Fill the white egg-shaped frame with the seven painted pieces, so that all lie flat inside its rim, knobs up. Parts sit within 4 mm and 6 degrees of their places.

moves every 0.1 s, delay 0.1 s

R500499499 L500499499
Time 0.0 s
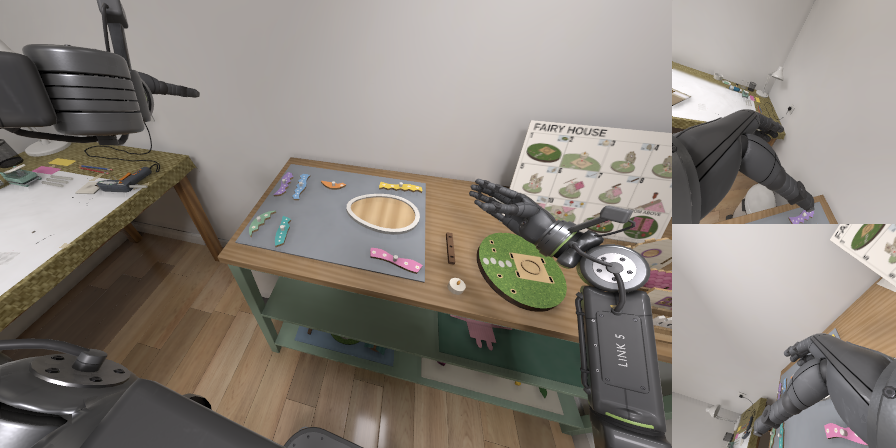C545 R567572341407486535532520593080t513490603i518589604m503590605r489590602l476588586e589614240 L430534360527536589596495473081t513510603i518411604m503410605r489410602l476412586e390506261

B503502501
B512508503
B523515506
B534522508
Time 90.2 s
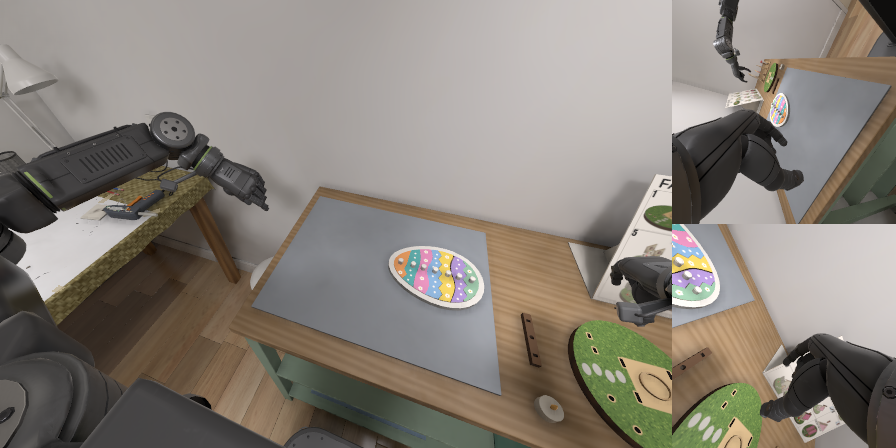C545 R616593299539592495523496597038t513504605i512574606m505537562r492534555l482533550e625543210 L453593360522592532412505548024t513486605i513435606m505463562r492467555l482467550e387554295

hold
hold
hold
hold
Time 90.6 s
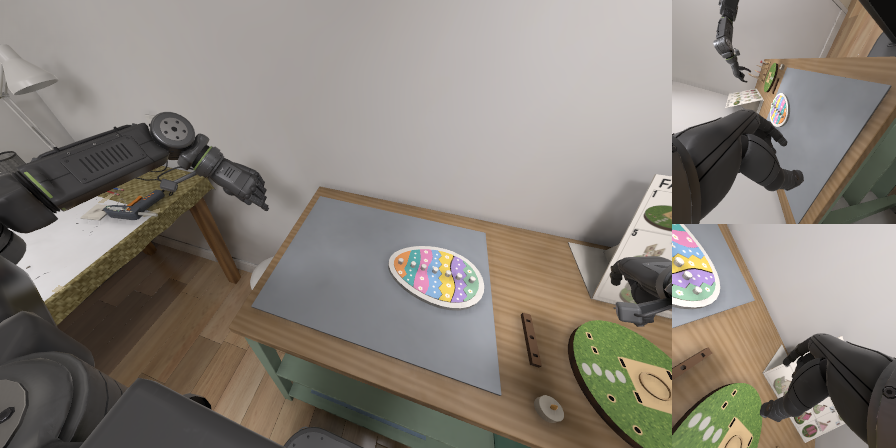C545 R616593299539592495523496597038t513504605i512574606m505537562r492534555l482533550e625543210 L453593360522592532412505548024t513486605i513435606m505463562r492467555l482467550e387554295

hold
hold
hold
hold
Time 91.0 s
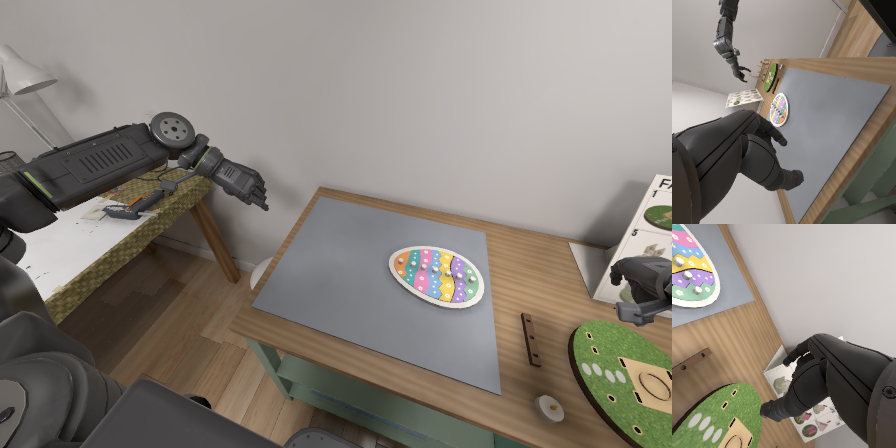C545 R616593299539592495523496597038t513504605i512574606m505537562r492534555l482533550e625543210 L453593360522592532412505548024t513486605i513435606m505463562r492467555l482467550e387554295

done
